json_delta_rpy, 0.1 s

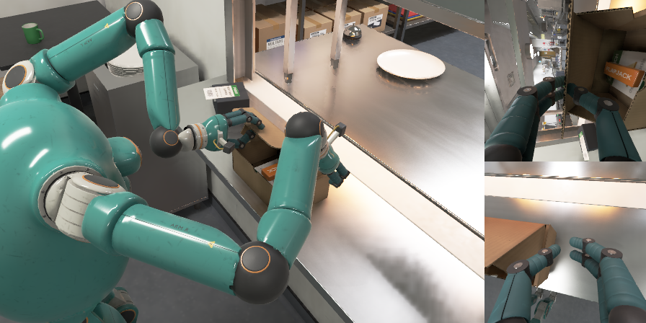R 554 -286 1058, 54 19 -82, 21 -97 -8, 13, tips 0 -16 145, 12 15 146, -12 14 146. L 467 -103 1117, 98 -3 -17, -17 0 -98, 0, tips 0 9 144, 12 -5 146, -12 -5 146. Base. Camera -38 -872 1737, 41 67 -62, 85 -52 -1

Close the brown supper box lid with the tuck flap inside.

{"right": {"position": {"x": 20.0, "y": 8.4, "z": -4.2}, "rotation": {"roll": -1.7, "pitch": 2.1, "yaw": 0.1}}}
